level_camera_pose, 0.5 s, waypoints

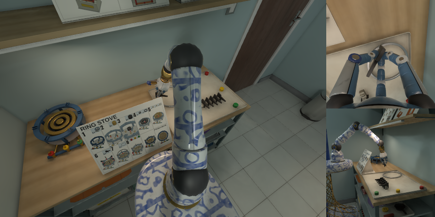R -27 670 648, -26 95 16, 29 -8 95, 2, tips 0 -14 146, 5 5 145, -5 5 146. Base. Camera 1600, 0 79 61, 100 0 0
R493667412474595516529492595002t500500500i500500500m500500500 B500500500

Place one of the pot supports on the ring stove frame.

R448661399466594509477483596013t500520488i479486483m521485482
